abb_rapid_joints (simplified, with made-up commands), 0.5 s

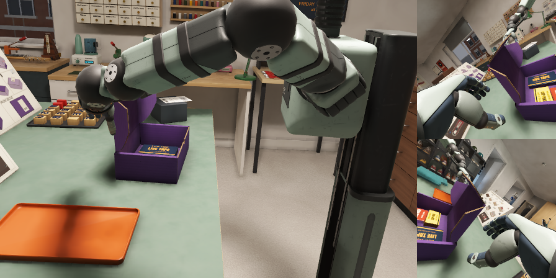R joints 133 43 14 88 -30 -39 -54, 551 -199 187, -1 46 -89, 57 73 37, 52, tips 13 7 105, 17 71 105, 3 71 105, -11 72 103. L joints 134 51 24 95 -12 -36 -62, 539 198 186, 0 -47 -88, -62 70 -37, 51, tips 13 -7 105, 18 -71 105, 3 -71 105, -11 -73 103. Torso joints 712. Base. Camera 251 923 442, 8 -93 -36, -99 -10 5
T_ROB_R: MoveAbsJ [132.8,42.5,13.7,88.1,-30.0,-39.1,-53.7], v10, fine, tool0;
T_ROB_R: g_MoveTo 51.5;
T_ROB_R: Set_thumb [13.0,7.3,104.9];
T_ROB_R: Set_index [17.5,71.5,105.3];
T_ROB_R: Set_middle [3.3,71.3,105.5];
T_ROB_R: Set_ring [-10.5,72.1,102.5];
T_ROB_L: MoveAbsJ [134.1,51.2,23.7,95.3,-11.6,-36.2,-61.9], v10, fine, tool0;
T_ROB_L: g_MoveTo 51.4;
T_ROB_L: Set_thumb [12.6,-7.1,104.5];
T_ROB_L: Set_index [17.8,-71.1,105.2];
T_ROB_L: Set_middle [3.3,-71.2,105.0];
T_ROB_L: Set_ring [-10.6,-72.6,102.6];
Set_torso [712.2];
Set_base [0.0,0.0,0.0];

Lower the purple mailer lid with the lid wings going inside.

T_ROB_R: MoveAbsJ [136.5,38.3,15.3,94.4,-21.1,-25.5,-41.7], v80, fine, tool0;
T_ROB_R: Set_thumb [12.8,7.8,105.0];
T_ROB_R: Set_index [17.4,71.2,105.1];
T_ROB_R: Set_middle [3.3,71.5,105.5];
T_ROB_R: Set_ring [-10.5,72.3,102.5];
T_ROB_L: MoveAbsJ [135.6,47.1,26.7,99.6,-5.0,-22.5,-48.0], v80, fine, tool0;
T_ROB_L: g_MoveTo 51.6;
T_ROB_L: Set_thumb [12.8,-7.1,104.5];
T_ROB_L: Set_index [17.8,-71.3,105.2];
T_ROB_L: Set_middle [3.3,-71.4,105.0];
T_ROB_L: Set_ring [-10.6,-72.9,102.6];
